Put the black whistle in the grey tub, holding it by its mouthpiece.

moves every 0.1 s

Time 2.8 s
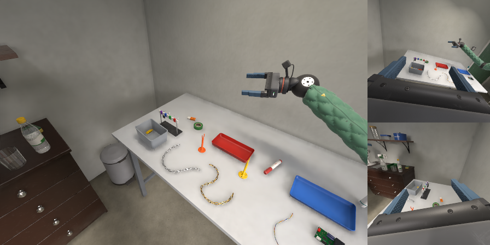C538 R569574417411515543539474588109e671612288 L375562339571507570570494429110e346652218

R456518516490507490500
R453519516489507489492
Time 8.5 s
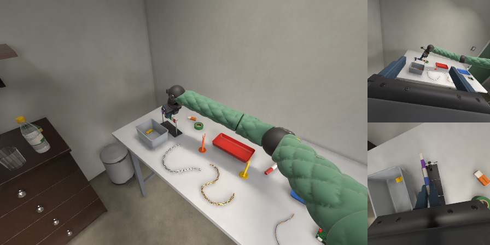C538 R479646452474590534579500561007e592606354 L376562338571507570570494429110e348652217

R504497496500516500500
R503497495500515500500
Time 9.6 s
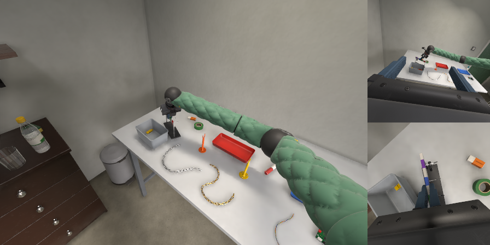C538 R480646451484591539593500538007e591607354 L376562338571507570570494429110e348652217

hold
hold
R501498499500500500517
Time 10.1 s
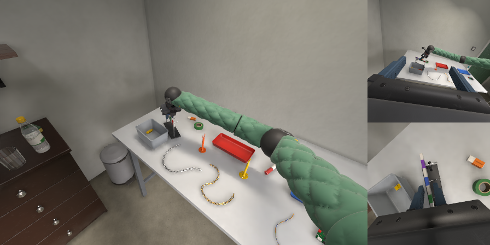C538 R480646451484591539593500538024e591607354 L376562339571507570570494429110e348652217

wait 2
R502494497
R503488494
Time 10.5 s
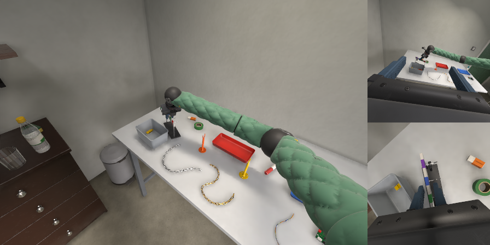C538 R480646451484591539593500538024e591607354 L376562339571507570570494429110e348652217

R504479490
R506474488
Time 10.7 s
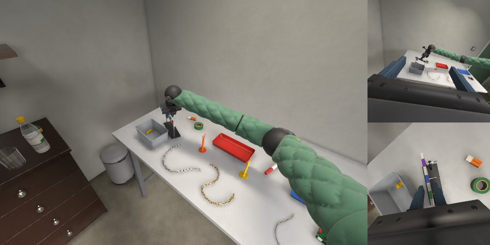C538 R481642449484591539593500538024e593606354 L376562338571507570570494429110e348652217

R506478494501496502500
R505490503501489503507
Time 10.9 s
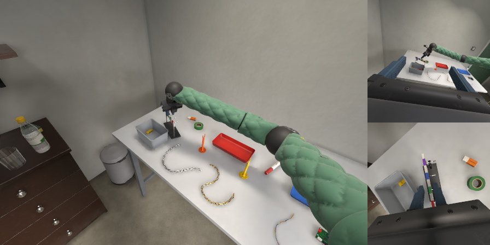C538 R482637447482590540592500540024e595604354 L376562338571507570570494429110e348652217

R505497509502485505500
R505498510502483506500
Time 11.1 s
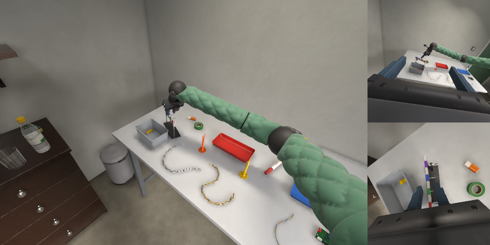C538 R482637450475589539587503550031e597604354 L376562339571507570570494429110e348652217

R506497510503482506500
R505495510503482505500
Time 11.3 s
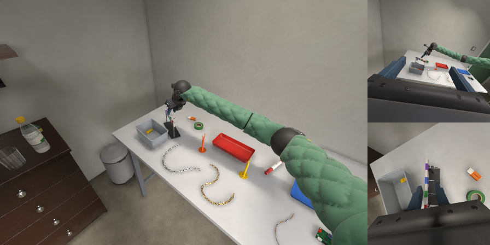C538 R483636452467587536579505561031e600605353 L376562339571507570570494429110e348652217

R505496509503483505500
R505496509503482506500
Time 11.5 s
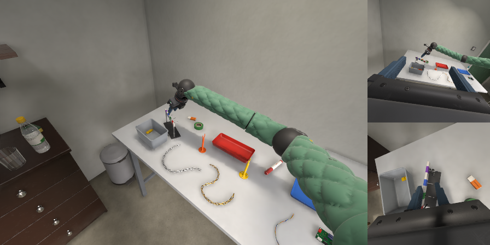C538 R484636454459585533571506571031e601605352 L376562339571507570570494429110e348652217

R506498510503482506500
R506498510503482506500
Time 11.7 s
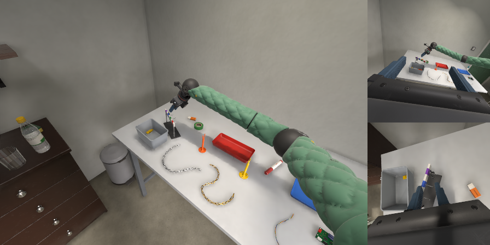C538 R485636456453583530563507578031e602605352 L376562339571507570570494429110e348652217

R506499509502483506500
R507500509502482505500
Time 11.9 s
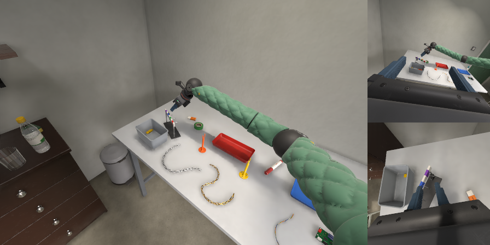C538 R486636459445580523549509587031e601606352 L376562339571507570570494429110e348652217

R507501509503482505500
R507500509503483506500
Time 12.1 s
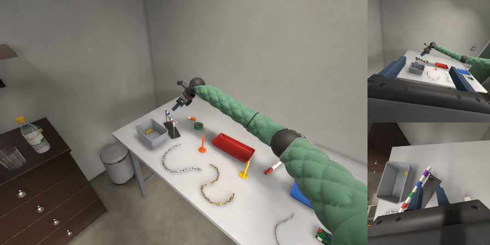C538 R488636461439577517536508593031e599607352 L376562339571507570570494429110e348652217

R507501509503483506500
R507502509503482505500
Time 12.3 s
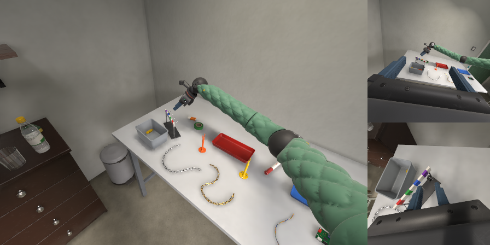C538 R489637462435575512527508596031e597607353 L376562338571507570570494429110e348652217

R507504510503482505500
R507505509503483505500
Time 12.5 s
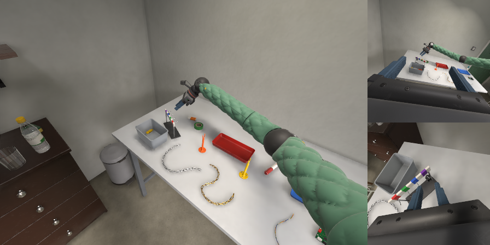C538 R490638465430572502510506599031e592606354 L376562338571507570570494429110e348652217

R506507508503483505500
R503509507503482505500
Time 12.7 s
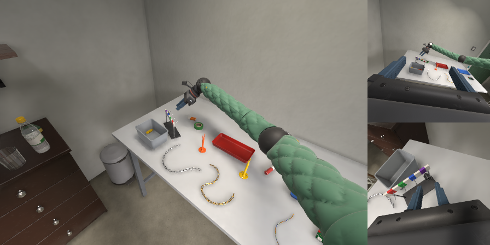C538 R492640467428569495497505600031e587605355 L376562338571507570570494429110e348652217

R497516503502483505500
R491522499502485504500
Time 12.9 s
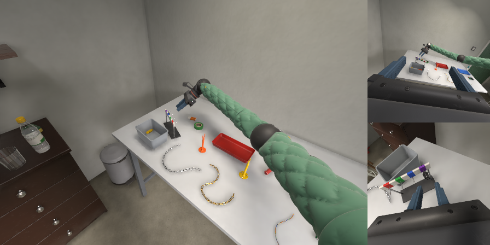C538 R491643469426566486484503599031e578603358 L376562338571507570570494429110e348652217

R488523495502489503500
R489517494502493502500
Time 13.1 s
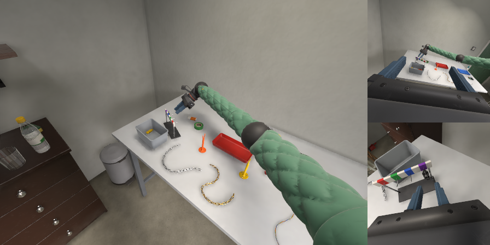C538 R488649468426564481475501597031e571602359 L376562338571507570570494429110e348652217

R495509495
R499502497
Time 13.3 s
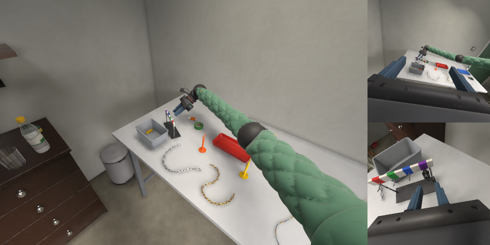C538 R487651467426564479473500596031e568603359 L376562338571507570570494429110e348652217

hold
hold
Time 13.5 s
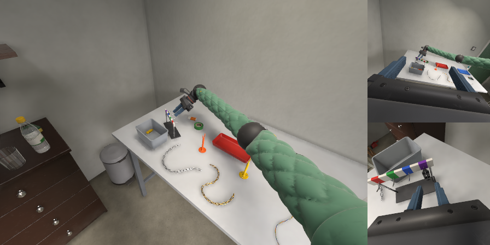C538 R487652467426564479473500596031e568603359 L376562338571507570570494429110e348652217

R496503497
R491507495
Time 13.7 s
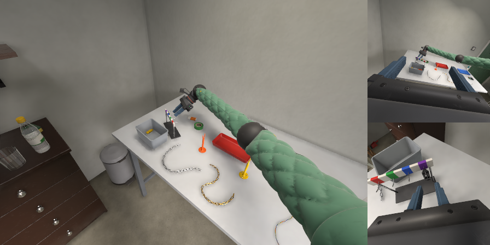C538 R486652467426564479473500596031e567603359 L376562338571507570570494429110e348652217

R489509494
R490507495
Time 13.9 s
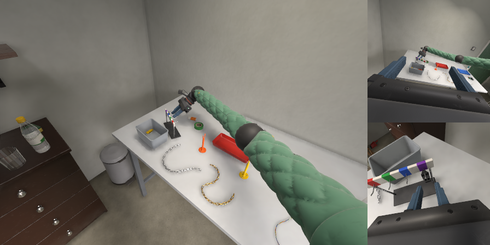C538 R484655466426564479473500596031e566604358 L376562338571507570570494429110e348652217

R491506495
R493505495500500500500
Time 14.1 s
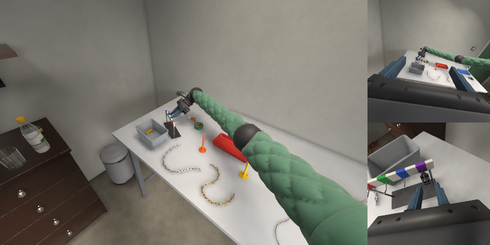C538 R482656466426564479473500596031e564604358 L376562338571507570570494429110e348652217

R494505495
R494504495
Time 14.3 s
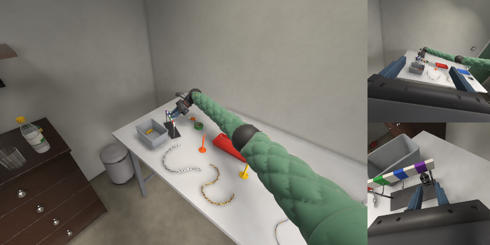C538 R480658465426564479473500596031e563605358 L376562338571507570570494429110e348652217

R496502496
hold
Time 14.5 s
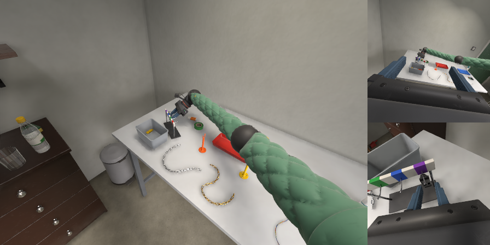C538 R479659465426564479473500596031e562605358 L376562338571507570570494429110e348652217

R501497498
R502497498500500500469
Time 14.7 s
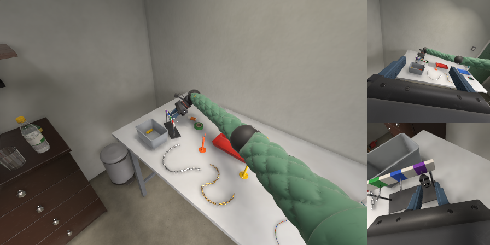C538 R479659465426564479473500596031e562605358 L376562338571507570570494429110e348652217

hold
hold
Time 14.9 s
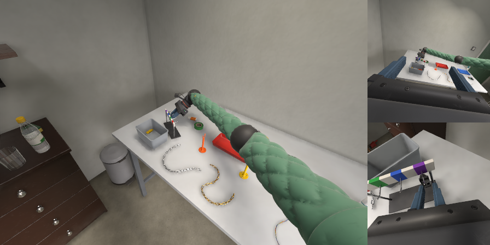C538 R479659465426564479473500596020e562605358 L376562338571507570570494429110e348652217

hold
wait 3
R501498497
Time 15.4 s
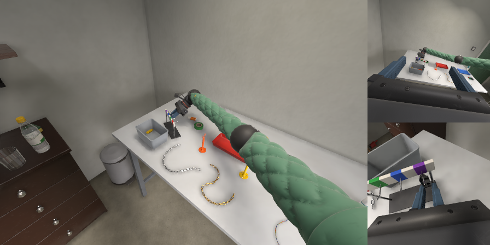C538 R479659465426564479473500596017e562605358 L376562338571507570570494429110e348652217

R500497496
hold
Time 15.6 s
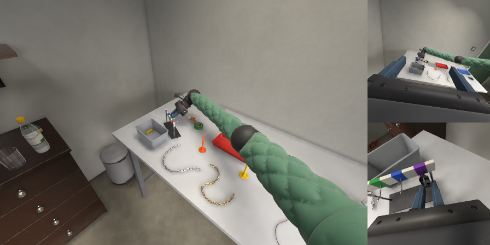C538 R478659465426564479473500596017e562605358 L376562338571507570570494429110e348652217

hold
hold
R502498498501500499500
